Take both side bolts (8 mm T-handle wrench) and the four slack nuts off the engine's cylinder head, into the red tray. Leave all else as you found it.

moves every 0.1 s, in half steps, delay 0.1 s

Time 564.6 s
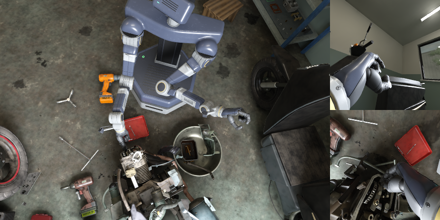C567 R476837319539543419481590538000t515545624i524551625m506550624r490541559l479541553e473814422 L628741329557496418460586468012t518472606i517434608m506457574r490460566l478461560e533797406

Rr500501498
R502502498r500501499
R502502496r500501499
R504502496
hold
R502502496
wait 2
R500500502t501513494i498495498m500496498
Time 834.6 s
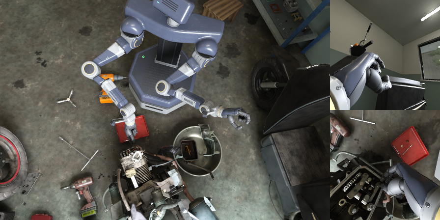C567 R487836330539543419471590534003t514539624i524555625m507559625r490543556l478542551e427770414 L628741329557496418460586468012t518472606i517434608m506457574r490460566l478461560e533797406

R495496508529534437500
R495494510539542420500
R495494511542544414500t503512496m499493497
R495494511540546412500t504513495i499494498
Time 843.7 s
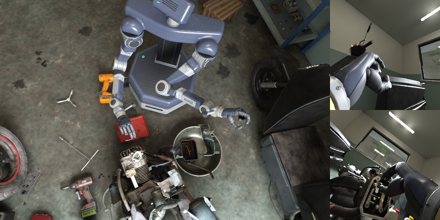C567 R488816333539543419515410459016t515531624i524562626m506562625r490541566l479539559e459821460 L628741329557496418460586468012t518472606i517434608m506457574r490460566l478461560e533797406

R509506487513516471500
R507506487511514471500
R507506489511514473500
R507506489513516473500
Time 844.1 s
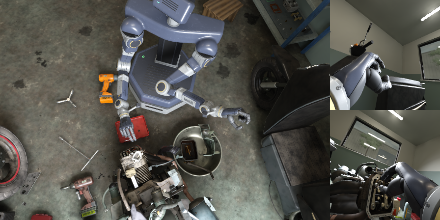C567 R489817329540542419490414450016t515531624i524562626m506562625r490541566l479539559e465823460 L628741329557496418460586468012t518472606i517434608m506457574r490460566l478461560e533797406

R507504489513514473500
R505504490510512479500
R503504492508510485500
R502502496505506490500
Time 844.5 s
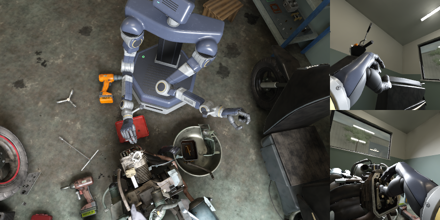C567 R490818327539543418469422445016t515531624i524562626m506562625r490541566l479539559e472824459 L628741329557496418460586468012t518472606i517434608m506457574r490460566l478461560e533797406

R502500500503502494500
hold
hold
hold
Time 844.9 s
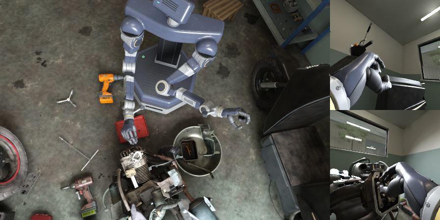C567 R491819326539543419464426444016t515531624i524562626m506562625r490541566l479539559e474824459 L628741329557496418460586468012t518472606i517434608m506457574r490460566l478461560e533797406

hold
hold
hold
R500496500
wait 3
R503506490t500501500
R508512479500500502500
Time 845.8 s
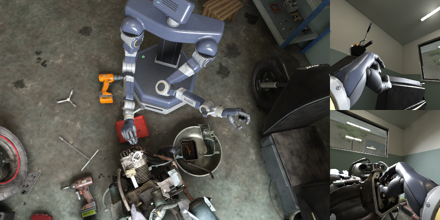C567 R491819326539543419464426444016t515531624i524562626m506562625r490541566l479539559e474824459 L628741329557496418460586468012t518472606i517434608m506457574r490460566l478461560e533797406

R510512479
R508508485
R503504490
R503502492
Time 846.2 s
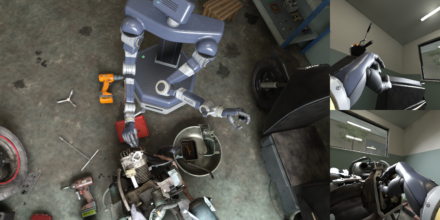C567 R493821322539543419465425444016t515532625i524562626m506562625r490541566l479539559e474824455 L628741329557496418460586468012t518472606i517434608m506457574r490460566l478461560e533797406

R503502494
hold
hold
R500498500
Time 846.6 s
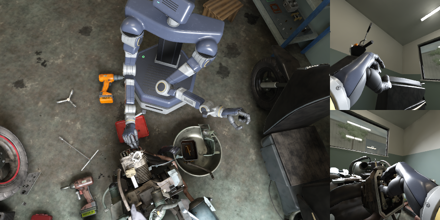C567 R493822321539543419465425444015t515532625i524562626m506562625r490541566l479539559e475824453 L628741329557496418460586468012t518472606i517434608m506457574r490460566l478461560e533797406

Rt500505500i500495500m500495500
hold
Rt500505500i500494500m500495500
Rt500500499i500500499
Rt501508497i499496498m500497498
Rt501514495i499494497m499494496r500500497l500500498
Ri499494498
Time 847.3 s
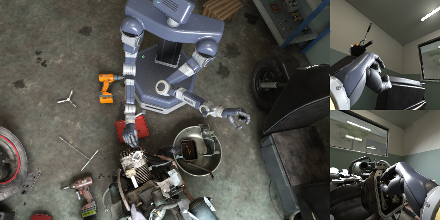C567 R493822320539543419465425444008t515535624i524558625m506558626r490541566l479539559e475824453 L628741329557496418460586468012t518472606i517434608m506457574r490460566l478461560e533797406

Rr500500497l501500497
Rt502511497r500500497
Rr500500497l501500498
Rr500500497l500500498
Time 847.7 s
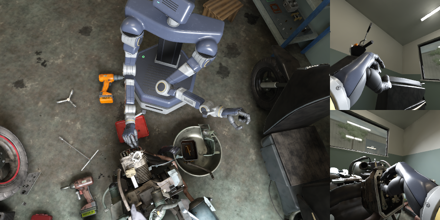C567 R493822320539543419465425444006t515536624i524557625m505558625r490541562l479540556e475824453 L628741329557496418460586468012t518472606i517434608m506457574r490460566l478461560e533797406

hold
Rr500500497l500500498
R500498500495494511500
R500496500484484532500r499501498l500501498
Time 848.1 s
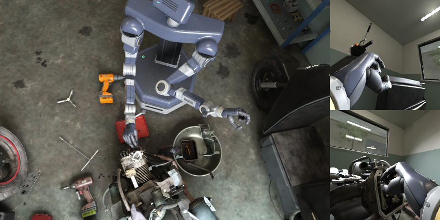C567 R493822320539543419465425444006t515536624i524557625m505558625r491540559l479540554e475824453 L628741329557496418460586468012t518472606i517434608m506457574r490460566l478461560e533797406

R500498500477476546500e456492481
R500498500472470555500t501514495i498494498r500501499l500501499
R498498500468464569500t501515495i498493498m500496499r500501499l500501499
R498498500463458578500t500516494i498492497m500495498
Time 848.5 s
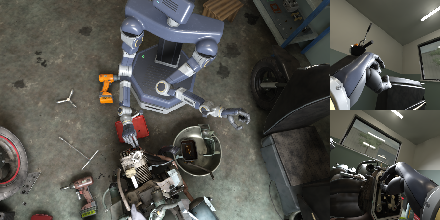C567 R493822320539543418499411454004t516537624i524557625m505555624r490541557l479541552e466823450 L628741329557496418460586468012t518472606i517434608m506457574r490460566l478461560e533797406

R498498500461456582500r500501499
R500498498461456582500t499514495r500502499
R500498498461456582500
R500498500461456582500
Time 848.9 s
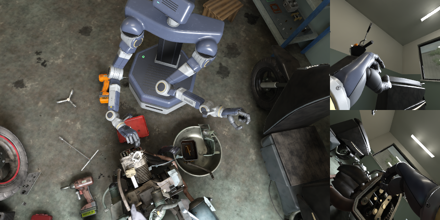C567 R493822320539543418561422489003t517538624i523557625m505555624r490543556l478541551e451815439 L628741329557496418460586468012t518472606i517434608m506457574r490460566l478461560e533797406

R500498500461458582500
R500498500461458582500
R500498500463456582500
R500498500463458582500
